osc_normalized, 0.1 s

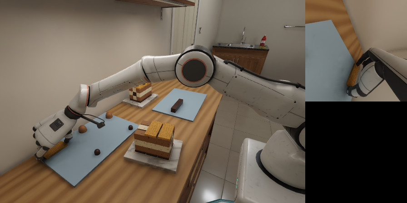R 871 325 28, 54 1 -84, -1 100 0, 62, tips 19 7 176, 21 118 178, 9 62 97, -14 58 86, -30 57 78. Base. Camera 261 506 509, 46 -75 -47, -85 -52 -1

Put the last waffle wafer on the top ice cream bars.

[0.001, 0.001, 0.025, 0.000, 0.000, 0.000, 0.32, 0.000, 0.000, 0.000, 0.000, 0.000, 0.000, 0.000, 0.000, 0.000, 0.000, 0.000, 0.000, 0.000, 0.000, 0.000, 0.000, 0.000, 0.000]
